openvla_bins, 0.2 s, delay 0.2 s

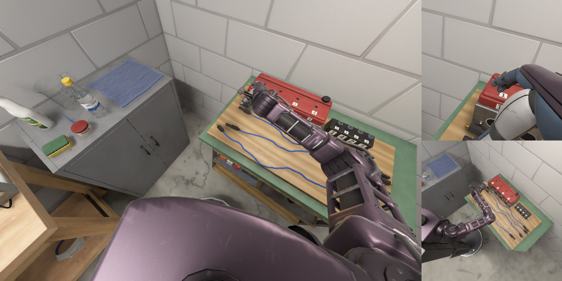R 160 -200 604, -29 -4 96, 57 -81 14, 81, tips 13 -11 103, 20 89 104, 5 90 105, -9 33 55, -18 33 50. Base. Head 15 61. Camera 634, 0 -48 -88

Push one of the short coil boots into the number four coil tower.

130 129 137 128 128 128 168 128 133 128 128 124 128 128 123 128 128 128 128 128 128 128 128 128 128 128 128
